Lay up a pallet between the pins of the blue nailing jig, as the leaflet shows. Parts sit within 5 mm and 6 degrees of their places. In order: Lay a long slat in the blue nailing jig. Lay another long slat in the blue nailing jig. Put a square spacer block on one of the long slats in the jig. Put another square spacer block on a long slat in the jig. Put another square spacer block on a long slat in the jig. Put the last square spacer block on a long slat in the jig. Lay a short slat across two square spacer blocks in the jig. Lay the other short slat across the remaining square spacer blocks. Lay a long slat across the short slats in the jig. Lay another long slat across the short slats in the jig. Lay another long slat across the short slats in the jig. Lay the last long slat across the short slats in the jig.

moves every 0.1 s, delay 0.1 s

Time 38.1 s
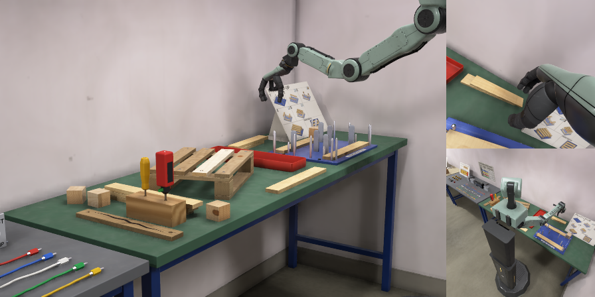C512 R553604999500600500422500562070t520512648i531601650m508601650r487548579e638564923

B468498563
B467498565
B467498567
B466498568
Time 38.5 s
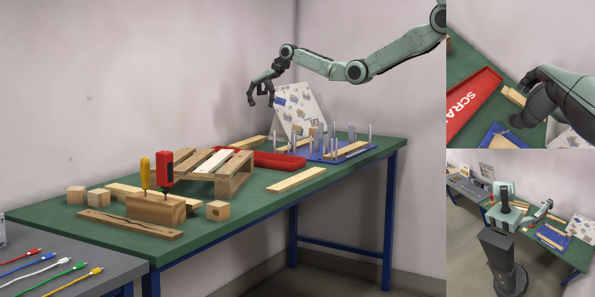C512 R541604964500600500412500548070t520512648i531601650m508601650r487548579e639564901

B466498569
B465497570
R500500500 B465497571
B465497569
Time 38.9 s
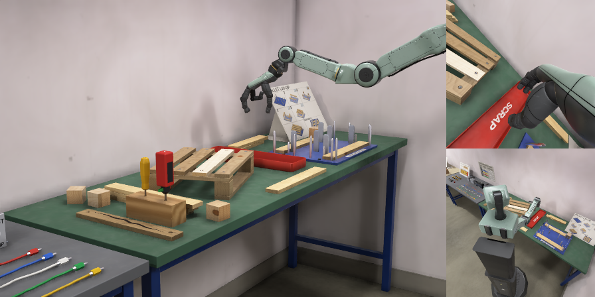C512 R535604919500600500404500529070t520512648i531601650m508601650r487548579e643564877

B465497568
B466497567
B467498566
B467498565
